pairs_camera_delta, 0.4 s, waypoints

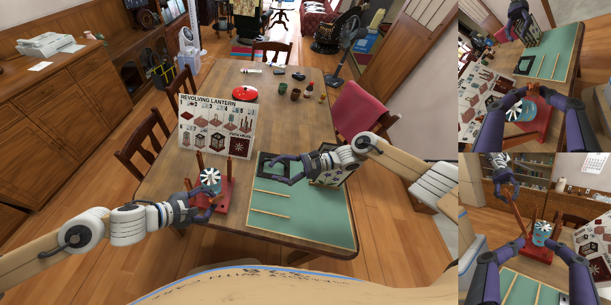R 157 65 616, -96 19 20, -6 -84 54, 32, tips 0 -24 146, 0 24 146. L -50 149 542, 69 -1 73, 17 97 -16, 11, tips 0 13 145, 0 -14 146. Base. Head -9 51. Camera 1505, 0 -63 -78

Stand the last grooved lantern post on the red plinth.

R: position x=+106 y=-12 z=+7 rotation rx=-3.3 ry=+12.9 rz=+8.0 grip=-1 thumb thumb_x=+0 thumb_y=+1 thumb_z=+0 index index_x=+0 index_y=+0 index_z=+0 | L: position x=+28 y=-27 z=+30 rotation rx=-20.0 ry=-14.9 rz=-27.8 grip=-10 thumb thumb_x=+0 thumb_y=-27 thumb_z=-16 index index_x=+0 index_y=+39 index_z=-25 | base forward=+0 left=+0 turn_left=+0.0 | head pan=-0.1 tilt=+0.0
